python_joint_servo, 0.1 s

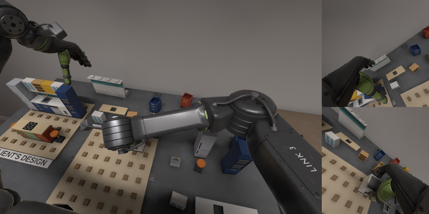R joints 84 -12 -96 101 -131 101 -68, 349 161 117, -1 0 -100, 100 0 -1, 43, tips 15 16 124, 24 75 125, 7 75 125, -10 43 56, -22 42 51. L joints 54 69 -20 108 70 -96 25, 462 398 296, -1 0 -100, -100 -1 1, 96, tips 15 12 123, 21 -106 124, 4 -106 125, -13 -107 122, -28 -104 102. Torso joints 461. Base. Head 12 47. Camera 101 21 579, 66 14 -73, 21 -98 0
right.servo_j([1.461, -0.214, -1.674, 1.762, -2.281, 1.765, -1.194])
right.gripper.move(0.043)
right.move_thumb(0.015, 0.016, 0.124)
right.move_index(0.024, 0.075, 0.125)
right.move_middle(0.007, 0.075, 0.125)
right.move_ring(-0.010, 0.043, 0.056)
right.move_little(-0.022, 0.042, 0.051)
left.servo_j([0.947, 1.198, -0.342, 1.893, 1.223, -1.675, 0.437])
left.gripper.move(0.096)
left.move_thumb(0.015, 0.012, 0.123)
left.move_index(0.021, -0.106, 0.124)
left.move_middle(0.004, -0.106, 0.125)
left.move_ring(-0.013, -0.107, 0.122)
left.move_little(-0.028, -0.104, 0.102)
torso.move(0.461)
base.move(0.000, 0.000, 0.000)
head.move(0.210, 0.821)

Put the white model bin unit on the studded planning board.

right.servo_j([1.388, -0.276, -1.692, 1.710, -2.345, 1.779, -1.188])
right.gripper.move(0.028)
right.move_thumb(0.017, 0.038, 0.120)
right.move_index(0.023, 0.065, 0.123)
right.move_middle(0.006, 0.064, 0.122)
right.move_ring(-0.010, 0.042, 0.056)
left.servo_j([0.949, 1.195, -0.344, 1.894, 1.221, -1.676, 0.439])
